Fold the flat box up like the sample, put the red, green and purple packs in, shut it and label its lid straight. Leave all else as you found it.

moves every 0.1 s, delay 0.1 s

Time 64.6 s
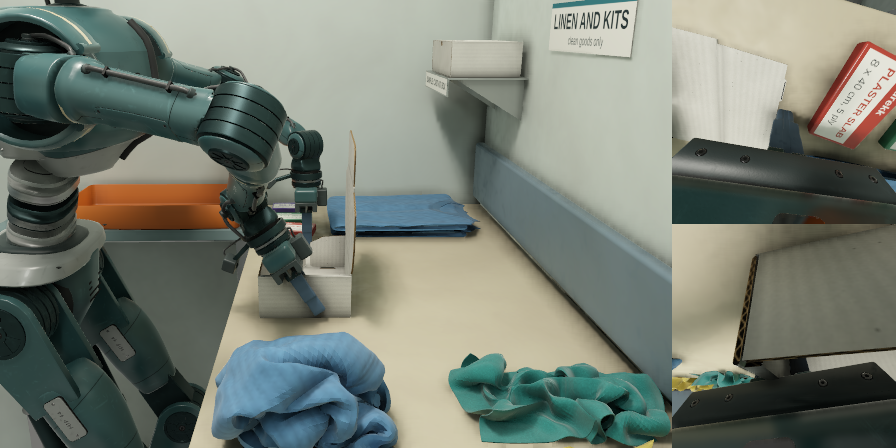C517 R493608497555584495496509599013e473524436 L483612594500600497497503600000e432530645

L501500495
L500496495497500500500
L500491495495500500500
L501490494492500500500
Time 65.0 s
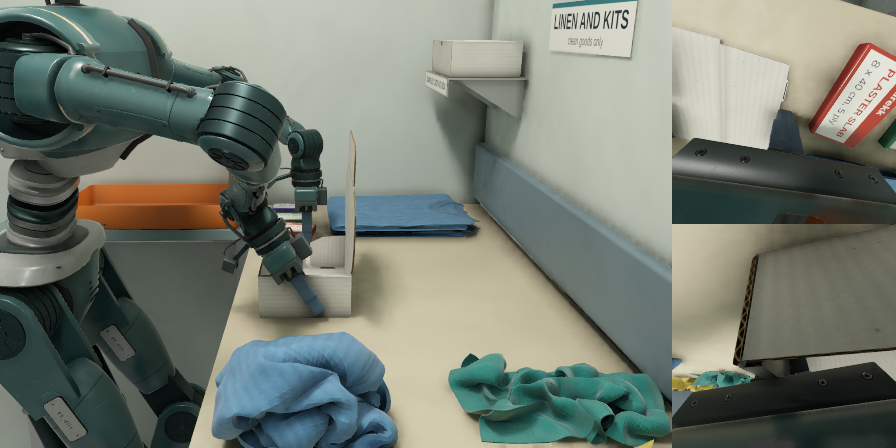C517 R493608497555583495495509599013e473524436 L483611594501600496496504600000e433530645

L501493494490501500500
L501494494488501500500
L500494494488501500500
L500494493487500500500
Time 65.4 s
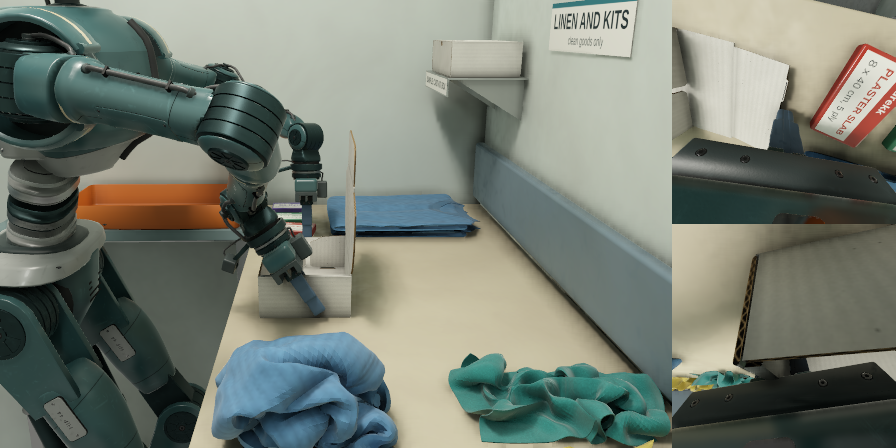C517 R493608497555583495495509599013e473524436 L483607594501599483497517599000e429528647

L500495493486500500500
L500495493485500500500
L501495494486501500500
L500497495491501500500
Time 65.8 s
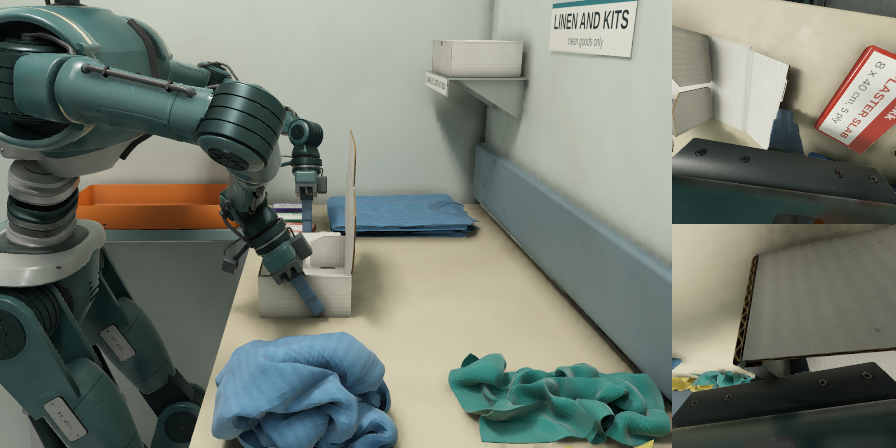C517 R493608497555583495495509599013e473524436 L483605593501594465497535594000e424528649

L500499495496500500500
L500500496498500501500
L500501496
hold
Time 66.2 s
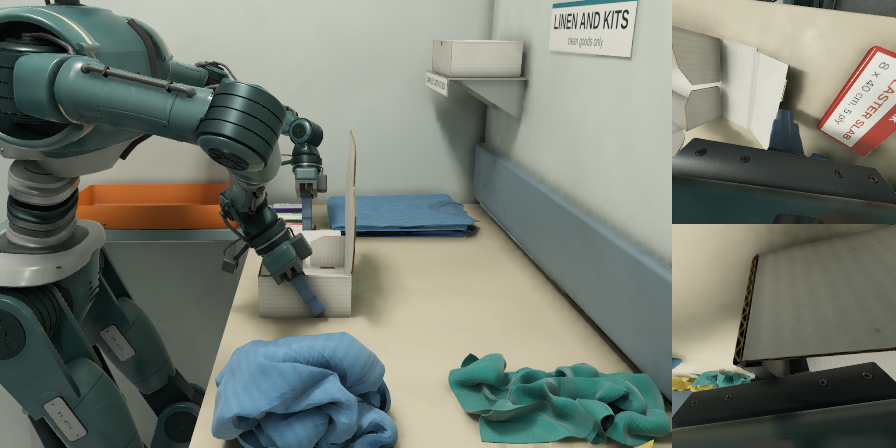C517 R493608497555583495495509599013e473524436 L483604592501592460497540592000e422527650

hold
L501496494494501500500
L501492489489501500500
L501493482489500500500
L501497476492500500540
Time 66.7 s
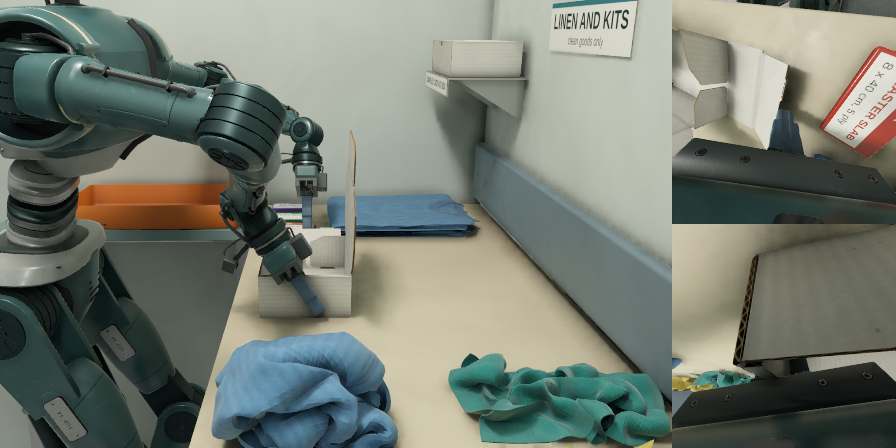C517 R493608497555583495495509599013e473524436 L483602591501589454498546589000e422527650

L500501471494500500540
L500505470495500501540
L501502472493500500540
L501499466489501500540e510508494
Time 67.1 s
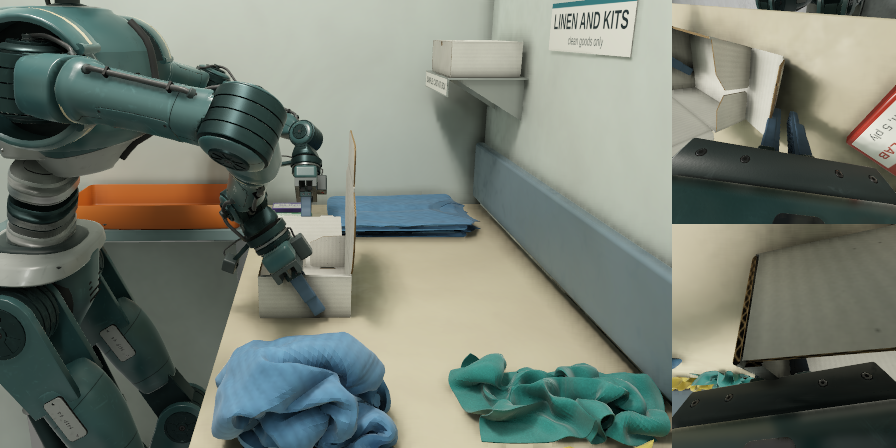C517 R493608497555583495495509599013e473524436 L483602582502585447497553585015e423529649

L501497468488501500533e508506495
L500493474489500500500
L500491478492500500500
L501492480494500500503
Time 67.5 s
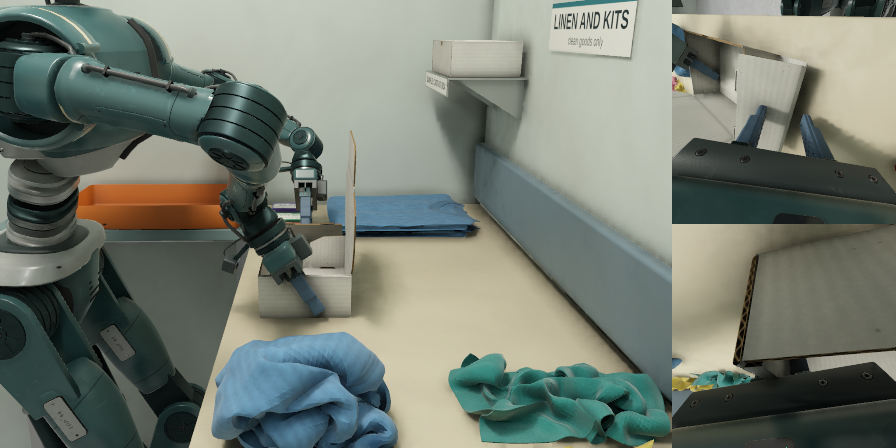C517 R493608497555583495495509599013e473524436 L484600570502576435498565576052e426532647

L501494480496500499500
L502495479499498498500
L503495477505495495500
L504495476510492492500
